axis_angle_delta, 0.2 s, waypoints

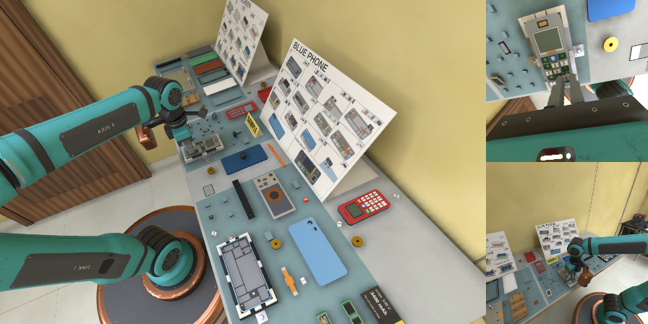R 211 268 56, 0 1 -100, 39 -92 0, 12. Camera 496 -282 646, -13 62 -77, 99 2 -15

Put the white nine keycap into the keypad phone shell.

position: -0.2 -0.2 -1.4; rotation: -0.78 0.61 -0.14 0.4; gripper: 0.9
